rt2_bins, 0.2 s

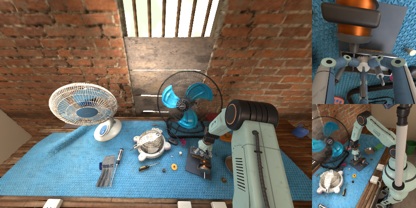R 470 -131 787, -1 0 -100, 68 73 0, 22, tips 0 -20 131, 16 8 131, -17 9 131. Base. Camera 57 211 1569, 80 1 -60, 1 -100 0

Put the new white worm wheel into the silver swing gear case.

0 128 128 128 128 128 128 208 128 124 129 132 130 129 123 131 129 128 128 128
